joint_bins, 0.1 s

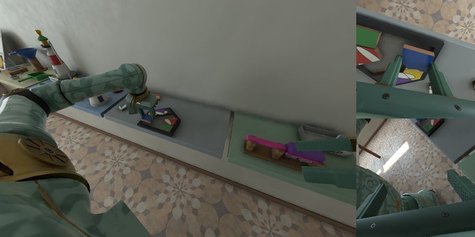R joints 72 32 -31 116 -106 106 -32, 434 -54 229, -19 80 -57, 92 -6 -39, 110. L joints 33 80 -16 120 109 -110 -93, 453 433 45, 17 7 -98, -34 94 0, 48. Torso joints 198. Camera 196 52 435, 57 46 -68, 62 -78 0

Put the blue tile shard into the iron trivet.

128 128 128 128 128 128 128 255 124 130 130 129 126 133 126 99 128
